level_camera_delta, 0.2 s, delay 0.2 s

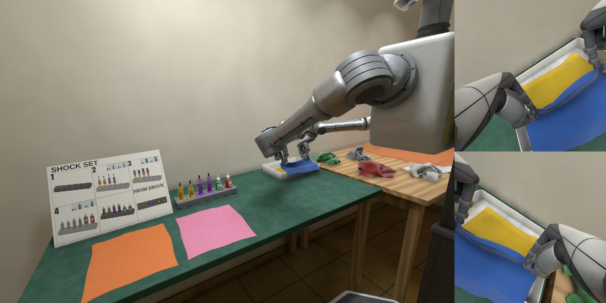R 477 400 1261, 4 96 -27, -44 26 86, 0, tips 17 43 133, 19 56 134, 7 48 68, -11 47 60. L 321 401 1180, 19 96 -19, 44 -26 -86, 0, tips 16 -36 135, 19 -51 134, 7 -48 68, -11 -47 60. Base. Camera 482, -1 25 97, 100 6 0

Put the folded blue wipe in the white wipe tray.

R482526534501500500500t502524489i504477488m500500500r500500500 L482527534501500499500t504468487i505524487m500501501r500500500 B500500500
